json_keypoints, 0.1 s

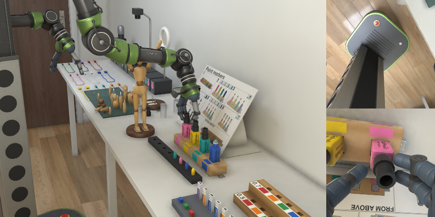R 499 -387 120, 1 7 -100, 4 100 7, 30, tips 0 -24 146, 12 23 146, -12 23 147. L 236 160 243, 0 0 -100, 57 -82 0, 126, tips 0 75 145, 12 -74 147, -12 -74 147. Base. Camera -486 -1502 697, 57 75 -34, 79 -61 1
{"right": {"points": [498.6, -395.7, 239.4, 498.3, -412.2, 117.9, 500.2, -362.3, 121.4], "thumb": [0.0, -24.4, 145.8], "index": [11.5, 22.9, 146.3], "middle": [-11.5, 22.6, 146.5]}, "left": {"points": [236.0, 159.6, 363.4, 277.5, 100.0, 243.1, 193.9, 219.8, 243.6], "thumb": [0.0, 75.2, 145.4], "index": [11.5, -74.1, 146.5], "middle": [-11.5, -74.1, 146.5]}, "base": [0.0, 0.0, 0.000]}

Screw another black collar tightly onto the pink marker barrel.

{"right": {"points": [498.6, -395.1, 239.0, 498.8, -411.6, 117.6, 500.3, -362.2, 121.0], "thumb": [0.0, -24.3, 145.8], "index": [11.5, 22.4, 147.0], "middle": [-11.5, 21.8, 146.4]}, "left": {"points": [236.4, 159.5, 363.3, 277.9, 99.9, 243.0, 194.3, 219.8, 243.6]}, "base": [-0.1, -0.2, 0.000]}
